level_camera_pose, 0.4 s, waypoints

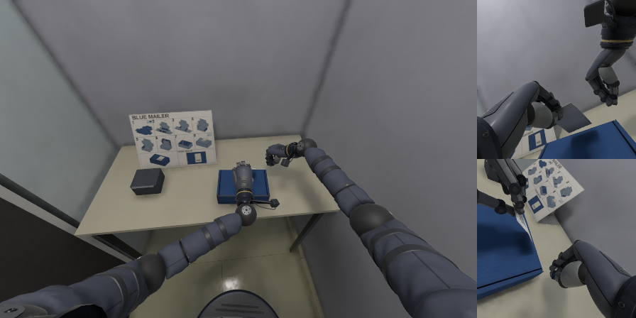R 153 619 554, -10 99 10, -70 -14 70, 0, tips 15 41 124, 21 51 125, 4 50 125, -12 51 122, -28 53 109. L 36 570 475, 5 58 81, 12 80 -59, 0, tips 15 -42 124, 20 -52 125, 4 -54 126, -12 -54 121, -28 -50 109. Base. Camera 747, 0 73 69, 100 0 0
R538655389490599510430486570000t500500500i500500500m500500500r500500500l500500500 L509642369505558581512580441000t500500500i500500500m500500500r500500500l500500500 B500500500

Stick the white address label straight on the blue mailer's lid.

Rt501503499i500498499 L509643369505559581512580441000t500491496i500509496m500503498
